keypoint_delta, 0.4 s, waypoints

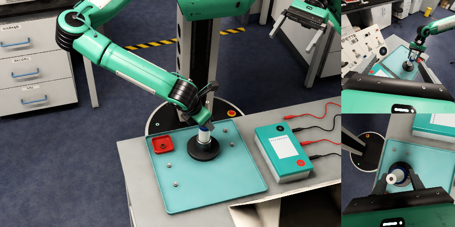R 111 1041 950, 37 88 29, 62 0 -79, 55. L 354 769 1026, -56 49 -67, -75 3 66, 110. Camera 1191, 0 73 69, 100 0 0

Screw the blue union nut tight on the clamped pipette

R543500479389500487447500597 L501500500499500500499500500
